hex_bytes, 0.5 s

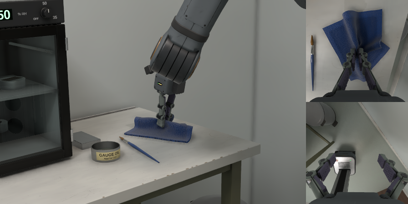R 664 324 1543, 0 100 0, 100 0 -10, 106. L 24 415 1432, -15 98 15, 72 1 69, 7. Camera 1213, 0 24 97, 100 2 0

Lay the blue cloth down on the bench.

8017FF8008008008000016D480C836800800800F18
